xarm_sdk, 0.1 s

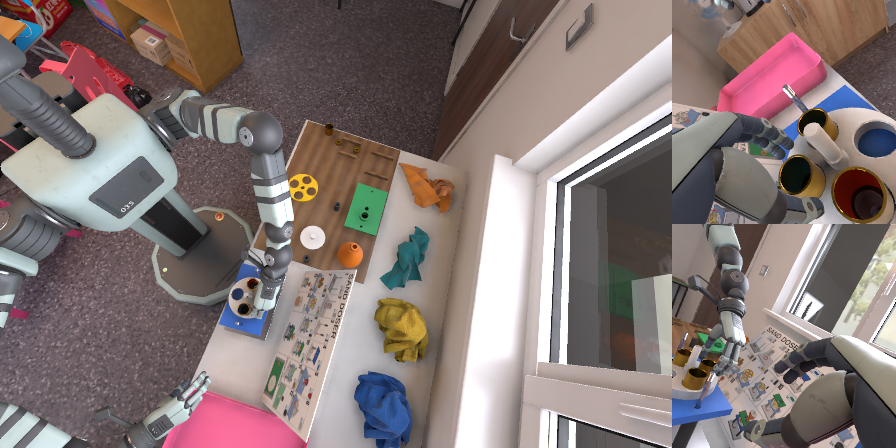R 534 -239 1005, -15 64 -75, 48 71 51, 50, tips 13 8 105, 20 71 105, 5 71 105, -8 34 55. L 510 -7 908, -17 -11 -98, -50 87 -2, 50, tips 13 -8 105, 20 -70 105, 6 -70 105, -8 -34 55. Base. Camera 677 -5 1829, -14 33 -93, 79 60 10
right.set_servo_cartesian([534.1, -238.9, 1005.3, 145.7, -24.6, 161.6])
right.set_gripper_position(522)
right.move_thumb(12.9, 8.4, 104.8)
right.move_index(20.2, 70.5, 105.5)
right.move_middle(5.1, 70.6, 105.4)
right.move_ring(-8.3, 34.0, 55.2)
left.set_servo_cartesian([510.4, -6.8, 908.3, -179.1, -11.7, -150.5])
left.set_gripper_position(522)
left.move_thumb(12.6, -7.9, 104.5)
left.move_index(20.3, -69.9, 105.4)
left.move_middle(5.8, -70.0, 105.5)
left.move_ring(-8.5, -33.9, 54.7)
base.move(0.0, 0.0, 0.0)

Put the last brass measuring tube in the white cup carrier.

right.set_servo_cartesian([533.7, -239.1, 1005.6, 145.7, -24.6, 161.5])
right.set_gripper_position(523)
right.move_thumb(12.5, 7.9, 104.8)
right.move_index(20.2, 70.7, 105.5)
right.move_middle(5.1, 70.8, 105.4)
right.move_ring(-8.3, 33.8, 55.0)
left.set_servo_cartesian([506.4, 11.1, 930.5, -179.9, -11.7, -147.3])
left.set_gripper_position(521)
left.move_thumb(12.7, -8.0, 104.6)
left.move_index(20.2, -70.2, 105.4)
left.move_middle(5.8, -70.2, 105.5)
left.move_ring(-8.3, -34.2, 55.4)
base.move(0.0, -0.2, 0.0)
